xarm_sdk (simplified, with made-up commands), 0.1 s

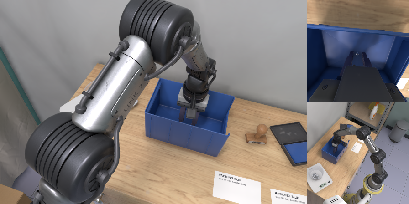R 459 -36 25, -1 0 -100, 21 -98 0, 27. Camera 8 -149 643, 58 31 -75, 50 -86 4
arm.set_servo_cartesian([459.3, -36.1, 25.3, 180.0, 0.4, 11.9])
arm.set_gripper_position(289)

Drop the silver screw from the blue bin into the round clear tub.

arm.set_servo_cartesian([459.3, -36.1, 20.3, 179.9, 0.3, 12.0])
